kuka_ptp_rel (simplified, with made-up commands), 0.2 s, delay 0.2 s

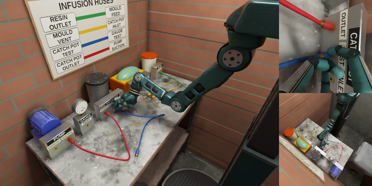R joints -2 24 83 39 -105 15, 594 150 50, 61 46 -65, 79 -39 47, 25, tips 0 30 107, 13 7 148, -16 9 150. Torso joints 709. Base. Camera -16 649 705, 53 -63 -57, -77 -64 0

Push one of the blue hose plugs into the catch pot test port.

PTP_REL {A1 0.00, A2 -0.31, A3 0.58, A4 0.04, A5 -0.18, A6 0.15}
GRIP(10.6)
SET_thumb({thumb_x 0.0, thumb_y -0.9, thumb_z -1.1})
